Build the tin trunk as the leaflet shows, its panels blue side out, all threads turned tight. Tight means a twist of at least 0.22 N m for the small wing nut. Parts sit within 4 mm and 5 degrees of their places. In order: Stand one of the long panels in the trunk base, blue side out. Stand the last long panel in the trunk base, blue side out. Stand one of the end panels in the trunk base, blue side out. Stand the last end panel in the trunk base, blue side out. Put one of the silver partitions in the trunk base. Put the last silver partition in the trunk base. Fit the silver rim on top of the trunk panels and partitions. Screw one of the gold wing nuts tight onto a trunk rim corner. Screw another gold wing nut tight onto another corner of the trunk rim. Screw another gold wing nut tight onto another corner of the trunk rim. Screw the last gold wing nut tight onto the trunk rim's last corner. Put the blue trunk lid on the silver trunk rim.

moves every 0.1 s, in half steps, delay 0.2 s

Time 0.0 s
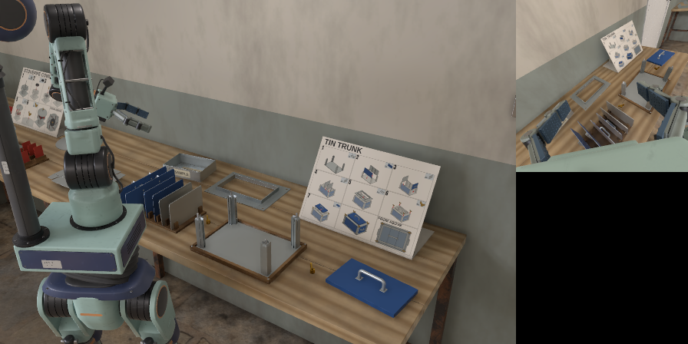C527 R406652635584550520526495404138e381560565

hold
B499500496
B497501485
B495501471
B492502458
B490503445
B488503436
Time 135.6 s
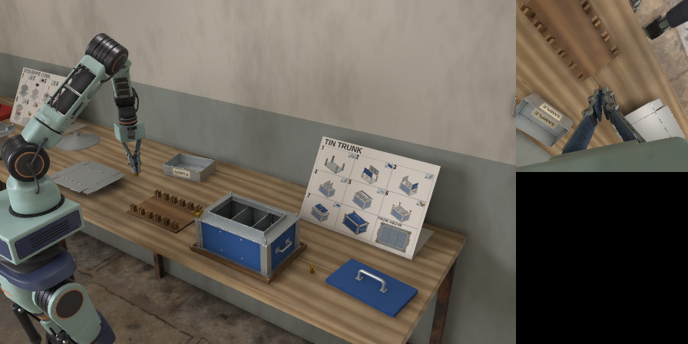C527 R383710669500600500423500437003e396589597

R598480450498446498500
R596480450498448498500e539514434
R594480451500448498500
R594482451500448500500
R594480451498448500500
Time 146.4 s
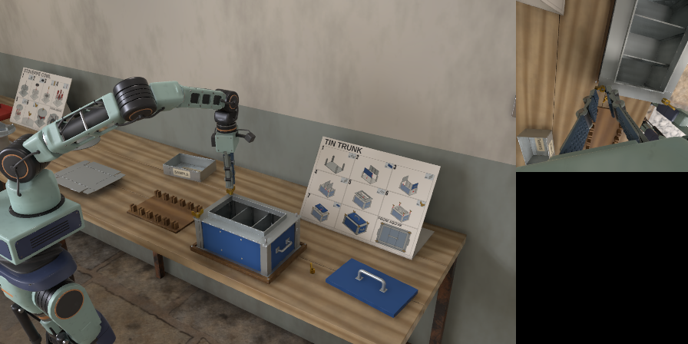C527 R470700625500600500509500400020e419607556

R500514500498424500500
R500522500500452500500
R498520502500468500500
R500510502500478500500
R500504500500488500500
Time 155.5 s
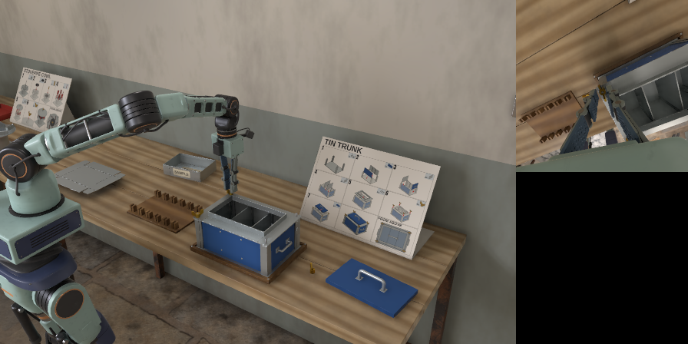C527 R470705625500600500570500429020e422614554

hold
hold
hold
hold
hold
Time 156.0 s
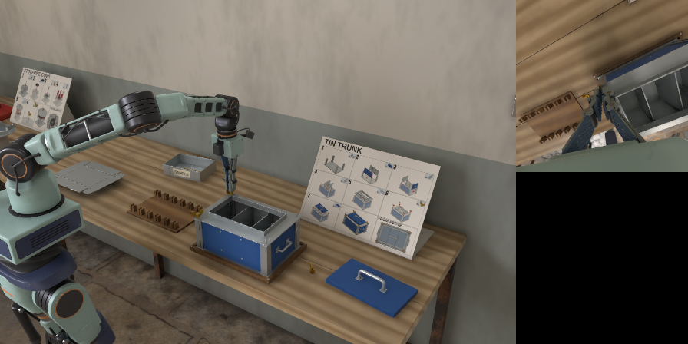C527 R470705625500600500570500429003e422614554

hold
R498498502500546500500
R498498502500592500500
R498498502500606500500e492480513
R498498502502606500500
R498498502502608500500
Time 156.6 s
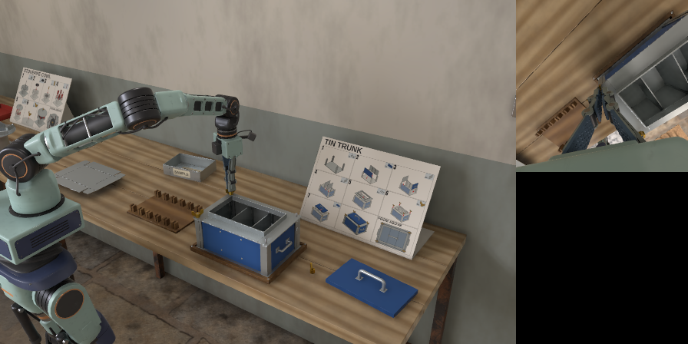C527 R470705625500600500533500406003e421611556

R498498502500610500500
R498498502500608500500e488480518
R498498502500608500500
R498498502500608500500
R498498502500608498500
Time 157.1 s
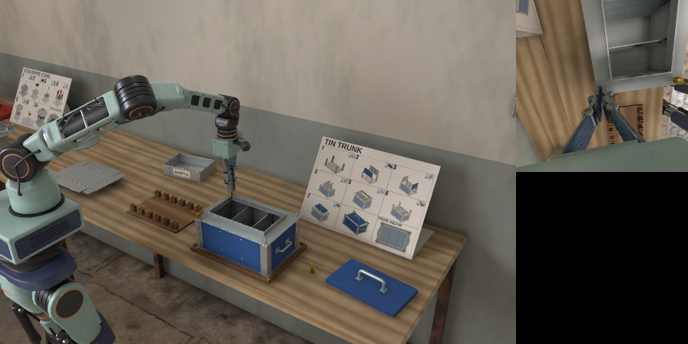C527 R470705625500600500436500423003e418605561

R498498502500608498500e489480520
R498498502500608500500
R498498502502608500500
R498498502502608498500
R500498502502606500500
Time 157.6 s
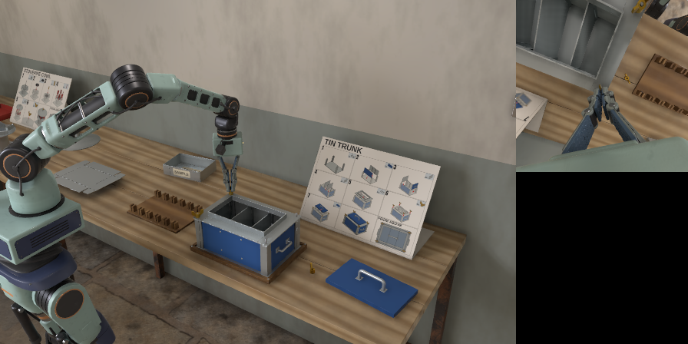C527 R470705625500600500401500515003e415599567

R500498502502608500500e487488522
R500498502502606498500
R500498502500608498500
R500498502500608498500
R500498500502608498500e487486522
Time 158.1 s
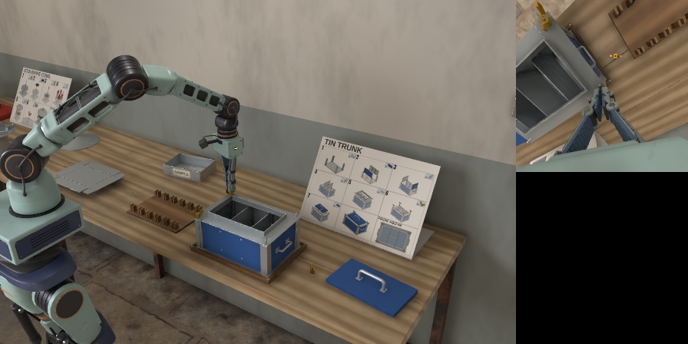C527 R470705625499600500461500592003e411596574

R500498500502608498500
R500498500500608498500
R500498500500606498500
R500498500500608498500e485492526
R500498500500608498500
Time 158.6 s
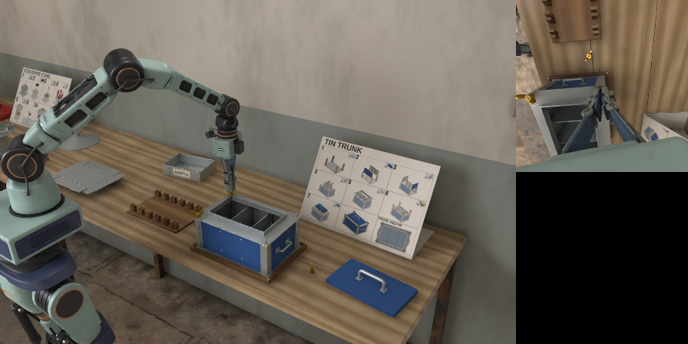C527 R470705625499600500559500581003e407593582

R500498500498608498500
R498498498498606498500
R498498498500608498500e485496526
R498498498500606498500
R498498498500604500500
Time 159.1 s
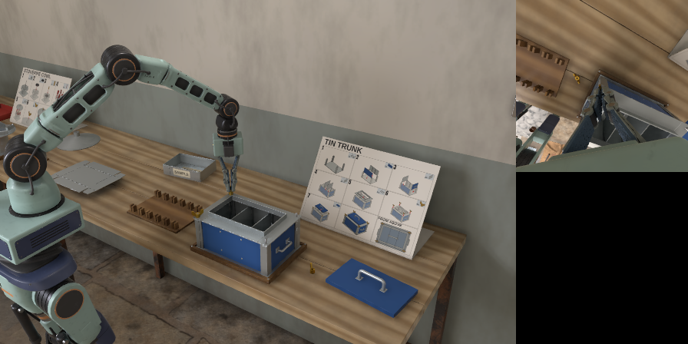C527 R470705625500600501600500491003e403592589

R498498498500598500500
R498498498500584500500e485502534
R498498498500564500500e479504541
R498498498498546498500
R496498499498532498500e482506533
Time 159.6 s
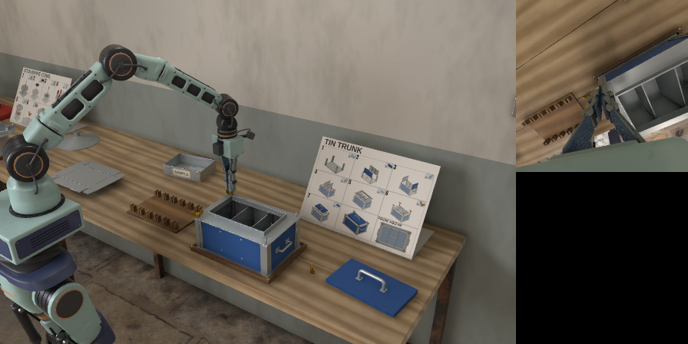C527 R470705625500600501555501417003e399592598

R498498498500520500500e484508530
R498498498500510500500
hold
hold
R498498498500502500511
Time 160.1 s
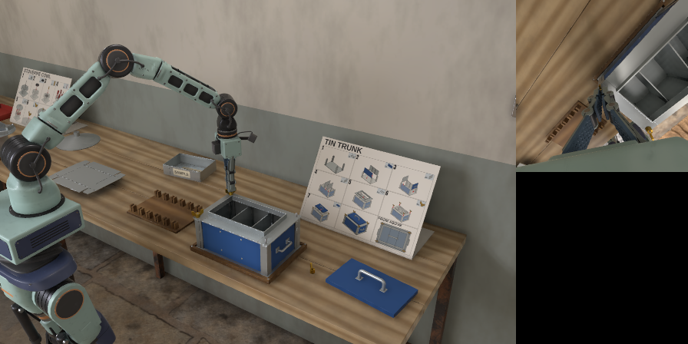C527 R470705625500600500537500407003e396594603

hold
hold
hold
hold
hold
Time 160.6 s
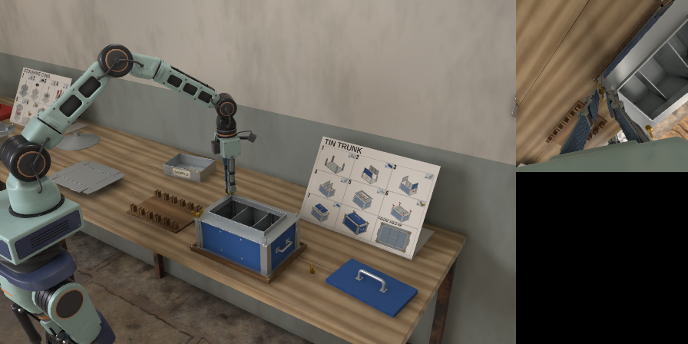C527 R470705625500600500537500407017e396594603

R498488498500500500505
R500466500
R500450500500500500509
R500450500
R500464500e488490504
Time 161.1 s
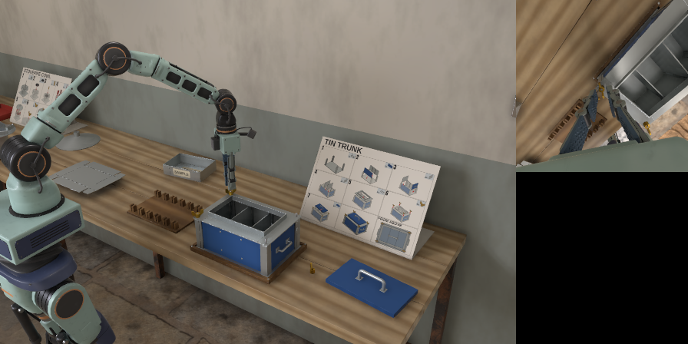C527 R470699625500600500536500407026e394591602

R500484500
hold
hold
hold
B501499500
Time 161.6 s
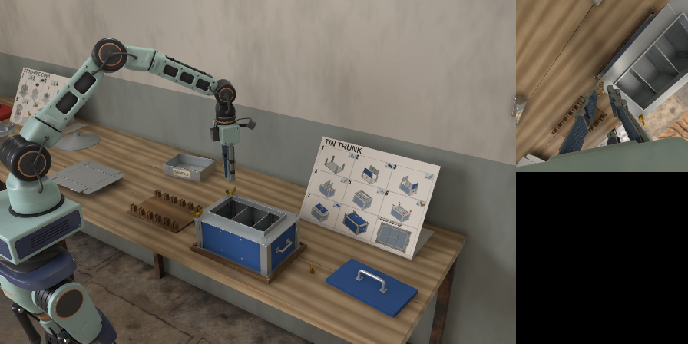C527 R470694625500600500537500407026e393590603

B501496500
B500492500
B500487500
B500483500
B500479500
R500500500 B500475500
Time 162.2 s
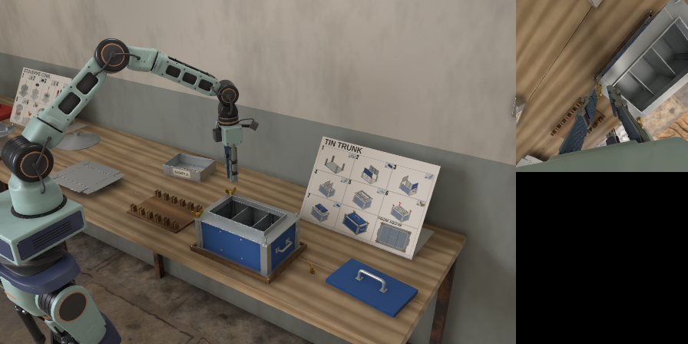C527 R473694623500600500537500407026e397590600

B500472500
B500470500
B500468500
B500465499
B500463499
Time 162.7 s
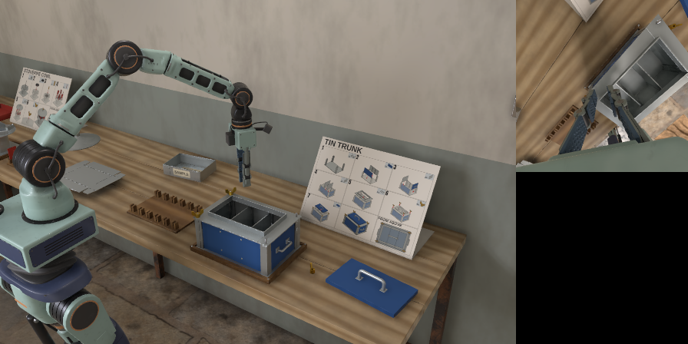C527 R485694614500600500537500407026e410590591

B500463500
B500463500
B500464500
B500464500
B501465500
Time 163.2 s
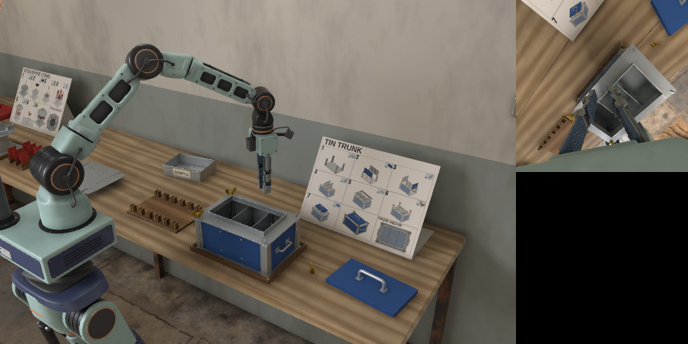C527 R502694602500600500536500407026e426590579

B501467500
B500469500
B500471500
B500475499
B500478499
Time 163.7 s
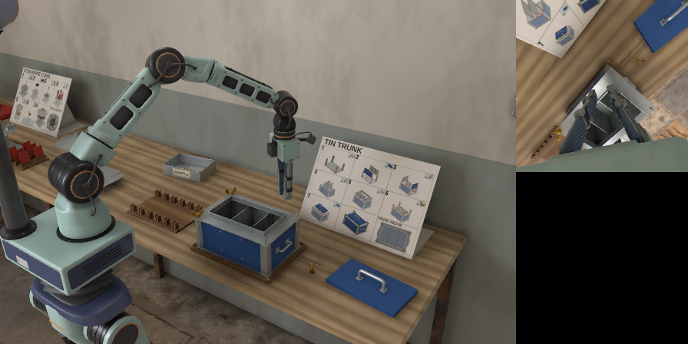C527 R517694592500600500536500407026e441590569

B500482500
B500486500
B500490500
B500494500
hold
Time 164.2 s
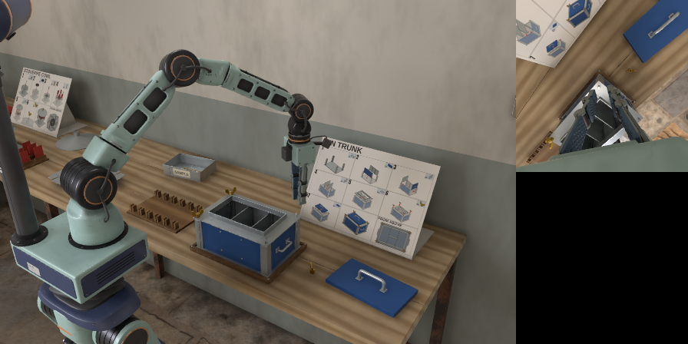C527 R526694586500600500536500407026e449590564

hold
hold
hold
hold
R505502481500472500500
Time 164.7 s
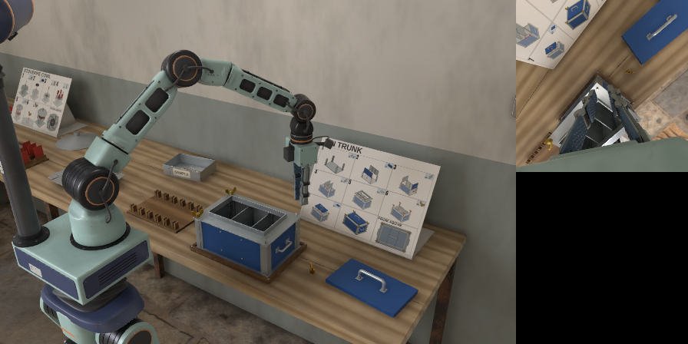C527 R527694585500600500536500407026e449590563

R511504460500440500500
R514504444500420502500
R517504435500408502500
R517506435500404500500
R517508435500402500500
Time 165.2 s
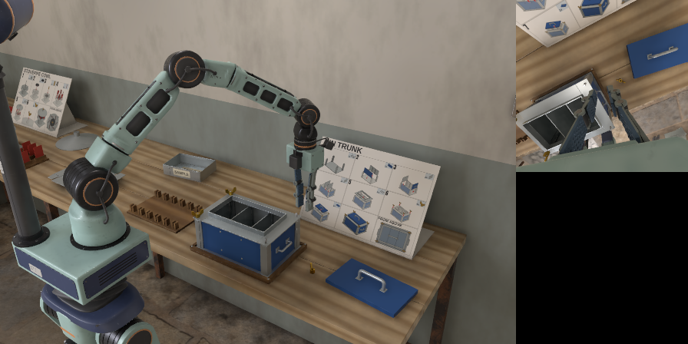C527 R530695574500600500581500441026e453588555

R519518433498402500500
R516536437498410502500
R511568460500440502500
R504594485500474500500
R500606498e536546501
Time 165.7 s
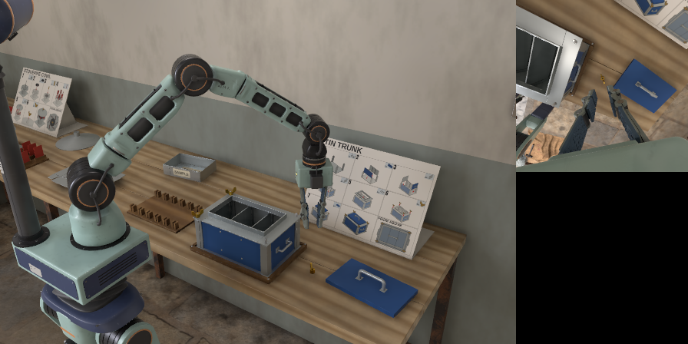C527 R534704558499600501598500517026e461590543

R498600502
R500576500
R500552500
R500526500
R500512500
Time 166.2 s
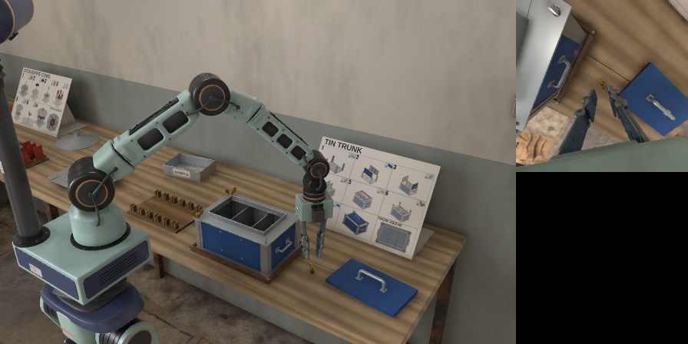C527 R534727558500600500598500520026e469601545

hold
hold
hold
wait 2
R500524502
R499546504
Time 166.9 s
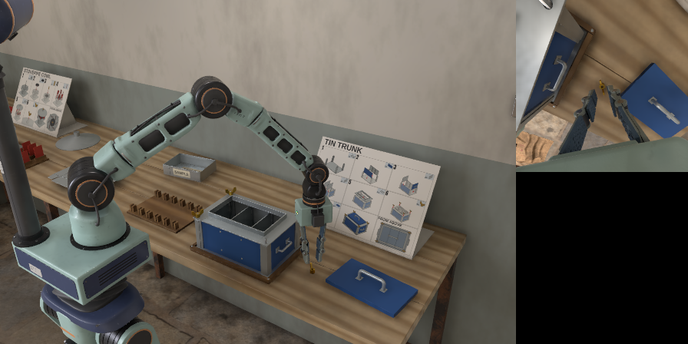C527 R534729558500600500598500520026e469602545

R499542504
R500522502
hold
hold
R498500500502500500474
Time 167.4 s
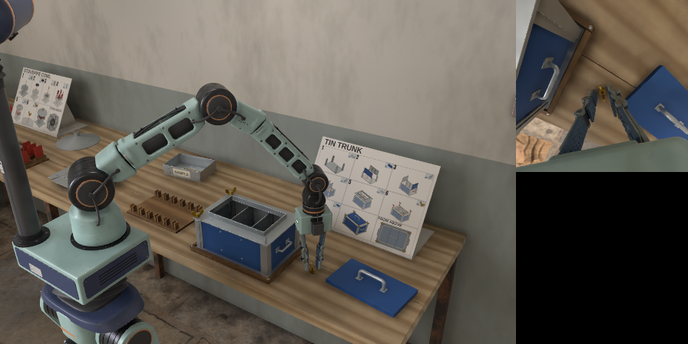C527 R534736559500600500598500520026e472607546

hold
hold
hold
hold
hold
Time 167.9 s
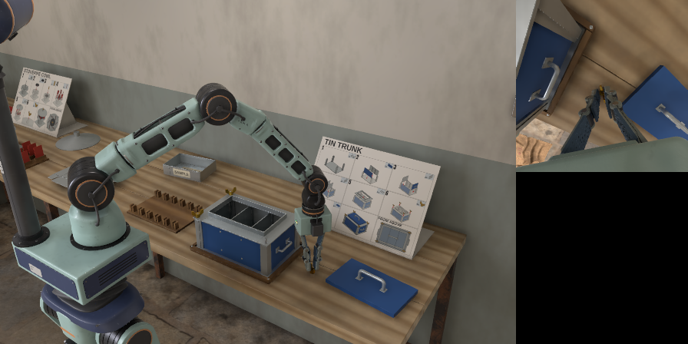C527 R534736559500600501598500520003e472607545

hold
hold
R502474500
R502444500
R500416500
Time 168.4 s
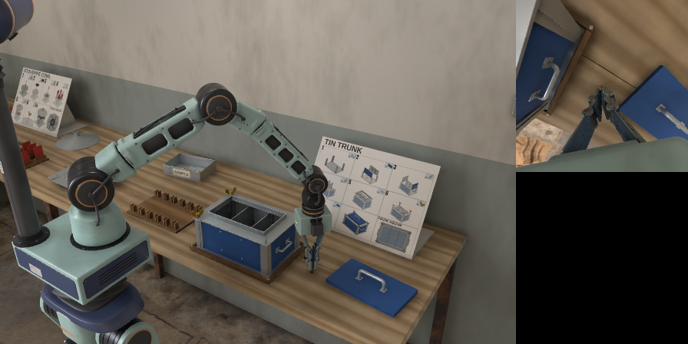C527 R534736559500600501598500520003e471605545

R500400500
R500394498
R500394498498496502500
R499402504498476502500
R497414510498452500500
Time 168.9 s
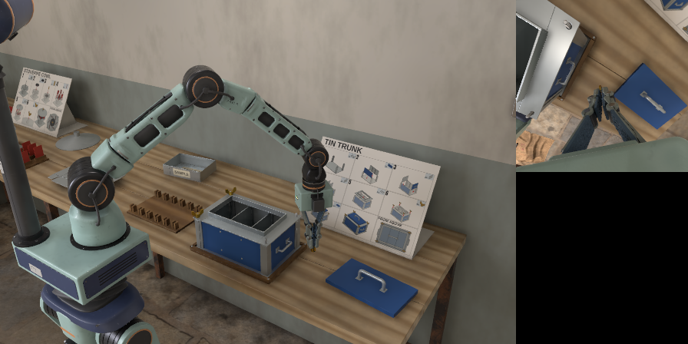C527 R534711558500600501598499521003e462591543

R496446515498430500500
R497472519500412502500
R497492519500404502500e507498475
R495498519500400502500e507500475
R493500519500402500500e505500479
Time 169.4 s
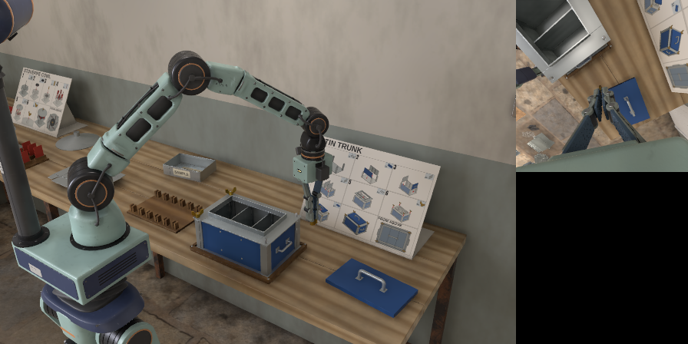C527 R533694562500600500568500573003e458585538

R493502519500404500500
R493500519500402500500
R493500519500402502500
R495500519500402502500
R495502519500402500500
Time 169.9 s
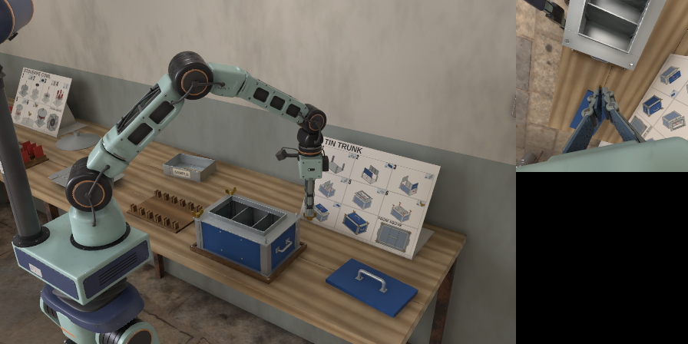C527 R531694567500600500481500598003e460586534

R493502521500400500500
R493500519500402500500
R495500519500404500500e511510480
R495500519500402500500e513510480
R495500519500402500500e512510484
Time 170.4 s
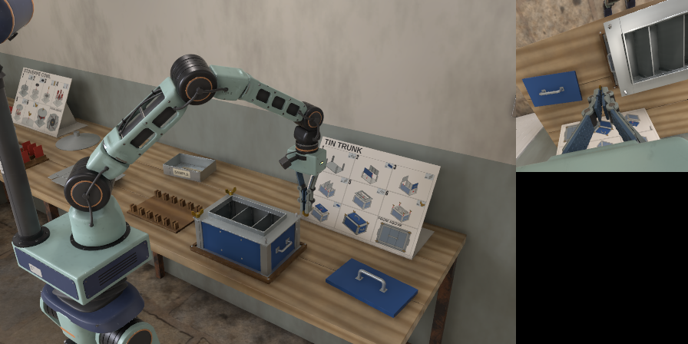C527 R529694572500600500410500543003e462587529

R493500519500404500500e510512486
R493500519500402500500e512512484
R495500519500402500500e512512486
R495500519500402500500e512514486
R493500519500400500500e512516486
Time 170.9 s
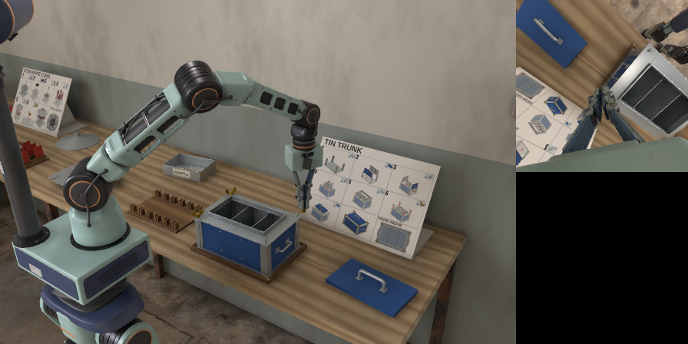C527 R527694578500600500412500453003e466591525

R494500517500404500500e513516488
R495500519500402498500e513516488
R495500519500402498500e513518490
R493500519500402500500e513518490
R493500519500402500500e517522492
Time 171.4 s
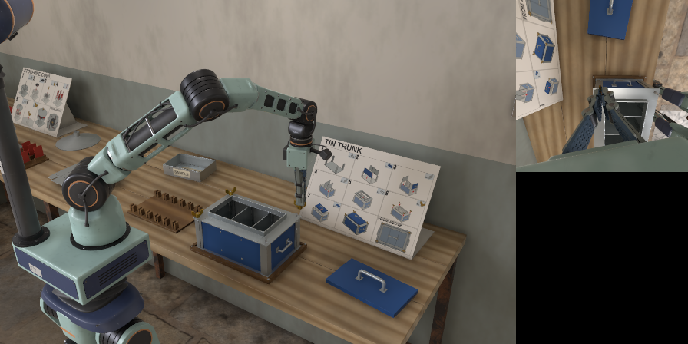C527 R525694583500600500486500401003e469595522

R494504517500410500500
R496516513500432500500
R495526511500454500500
R497522506500476500500
R498510502500490500500
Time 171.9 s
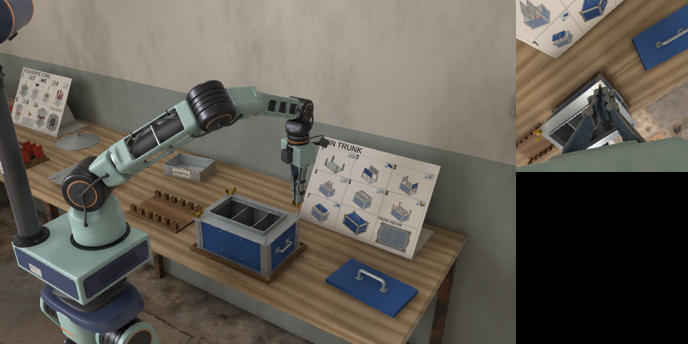C527 R524696587500600500560500420003e473601520

R500502500
R500500500500500500500
hold
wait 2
R500508502
R500516502
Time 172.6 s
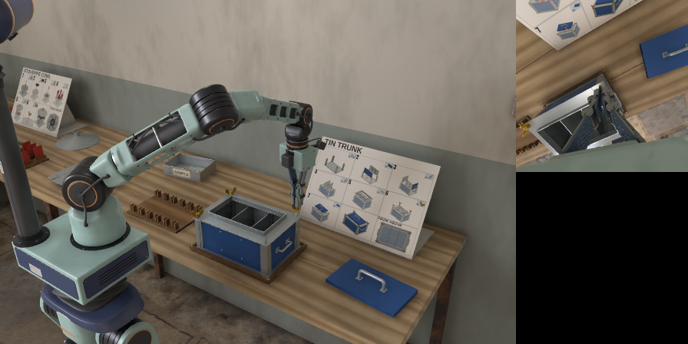C527 R523699587500600500566500425003e473601521

R500518502
R500512502
R500510502
R500510500
R500510500
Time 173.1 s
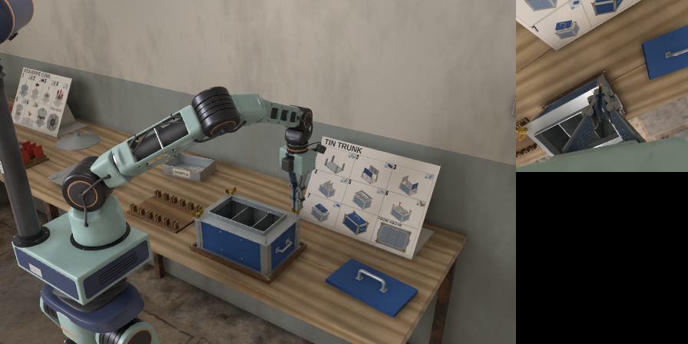C527 R524702588500600500566500425003e474603521

R500510500
hold
hold
hold
R500502500
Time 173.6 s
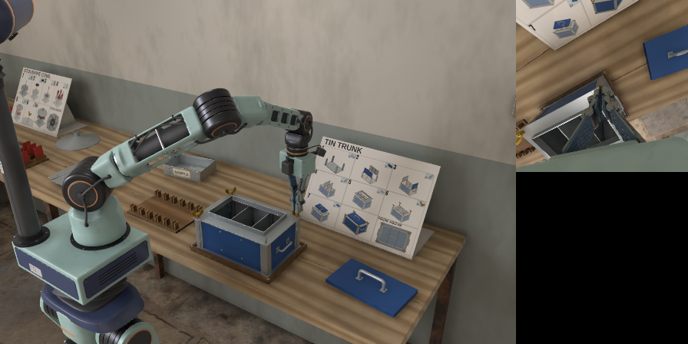C527 R524705588500600500566500425003e475604522

R500506500
hold
R500508500500506500500
R500508500500544500500
R498508498500588500500
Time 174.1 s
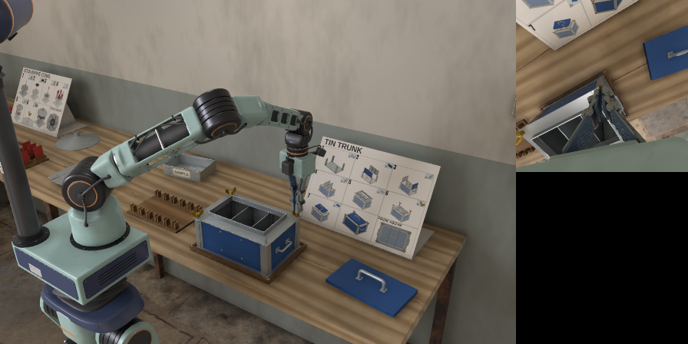C527 R524705588500600500565500424003e475604522

R498508498500606500500
R498506498500610500500e488482518
R498506500500612500500
R496506501500610500500
R496506501500612500500
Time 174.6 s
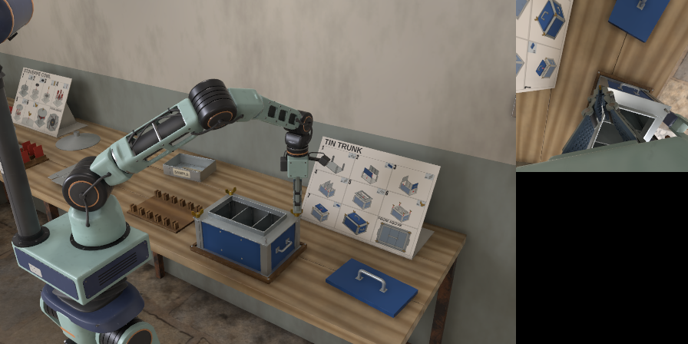C527 R524705588500600501477500403003e471599527

R496504501500612500500
R496504503500612500500
R496504503500612500500
R496504503500610500500e487490524
R496504503502610500500
